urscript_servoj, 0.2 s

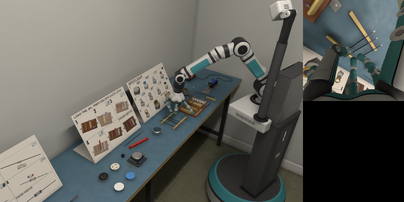R joints -54 32 93 6 51 -53, 388 494 79, -2 10 -99, -24 97 10, 18, tips 0 -16 146, 116 -38 125, 11 15 147, -10 13 146, -109 -35 131. Torso joints 587. Base. Camera -687 1547 1105, 66 -52 -53, -61 -79 1
servoj([-0.9501, 0.5564, 1.6295, 0.1015, 0.8868, -0.9249])
rq_move(225)
set_thumb([0.000, -0.016, 0.146])
set_index([0.116, -0.038, 0.125])
set_middle([0.011, 0.015, 0.147])
set_ring([-0.010, 0.013, 0.146])
set_little([-0.109, -0.035, 0.131])
set_torso([0.587])
set_base([0.000, 0.000, 0.0000])

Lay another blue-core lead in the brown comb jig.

servoj([-0.9593, 0.5783, 1.6206, 0.1044, 0.8681, -0.9452])
rq_move(226)
set_ring([-0.010, 0.014, 0.146])
set_little([-0.111, -0.036, 0.130])
